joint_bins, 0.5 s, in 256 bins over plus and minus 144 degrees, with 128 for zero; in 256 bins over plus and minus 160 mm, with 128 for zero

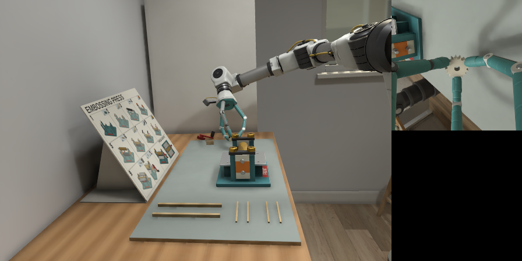R joints 72 88 -87 67 -44 93 -89, 410 -508 60, -4 70 -72, -50 -63 -59, 25, tips 0 -18 197, 16 10 197, -16 10 197. Torso joints 277. Base. Camera 556 721 379, -1 -97 -23, -100 2 -6

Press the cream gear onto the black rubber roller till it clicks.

117 129 120 142 157 120 94 15 128 128 128 128 128 128 128 128 128 128 128 128 128
